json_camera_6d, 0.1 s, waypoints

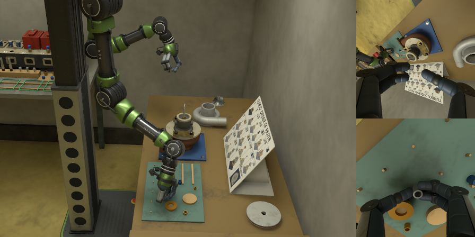R -47 337 1682, 0 80 60, 51 -52 69, 7, tips 0 -12 129, 12 12 130, -12 11 130. L -26 -230 1989, 9 99 -6, 59 0 81, 21, tips 0 19 129, 12 -18 131, -12 -19 130. Base. Camera 1184, 4 -85 -53
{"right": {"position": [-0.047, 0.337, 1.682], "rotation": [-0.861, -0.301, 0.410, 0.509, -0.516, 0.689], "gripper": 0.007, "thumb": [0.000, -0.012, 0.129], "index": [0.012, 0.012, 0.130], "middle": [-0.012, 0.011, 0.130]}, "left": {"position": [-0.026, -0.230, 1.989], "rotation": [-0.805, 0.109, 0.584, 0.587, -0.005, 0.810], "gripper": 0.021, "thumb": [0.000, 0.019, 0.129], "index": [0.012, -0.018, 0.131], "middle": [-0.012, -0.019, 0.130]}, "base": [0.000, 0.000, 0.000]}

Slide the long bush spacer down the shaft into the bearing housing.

{"right": {"position": [-0.047, 0.328, 1.678], "rotation": [-0.866, -0.298, 0.402, 0.501, -0.514, 0.697], "gripper": 0.000, "thumb": [0.000, -0.010, 0.127], "index": [0.012, 0.009, 0.129], "middle": [-0.012, 0.009, 0.129]}, "left": {"position": [-0.025, -0.230, 1.989], "rotation": [-0.803, 0.101, 0.587, 0.589, -0.010, 0.808], "gripper": 0.021, "thumb": [0.000, 0.019, 0.129], "index": [0.012, -0.019, 0.131], "middle": [-0.012, -0.018, 0.130]}, "base": [0.000, 0.000, 0.000]}
